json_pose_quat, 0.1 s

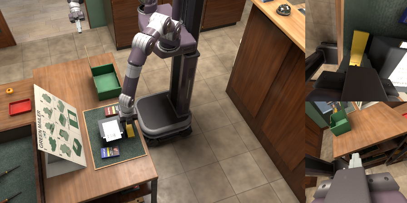R 509 -268 132, 5 83 -55, 98 -14 -12, 0. L 401 491 21, 2 -1 -100, 100 -6 2, 34. Base. Camera 559 1323 1270, -21 -59 -78, -94 33 0
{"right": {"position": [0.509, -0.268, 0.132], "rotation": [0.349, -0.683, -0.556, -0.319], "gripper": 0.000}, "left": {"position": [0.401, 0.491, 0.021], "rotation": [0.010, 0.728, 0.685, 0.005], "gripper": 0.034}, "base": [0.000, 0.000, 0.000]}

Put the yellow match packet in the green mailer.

{"left": {"position": [0.401, 0.491, 0.025], "gripper": 0.001}}
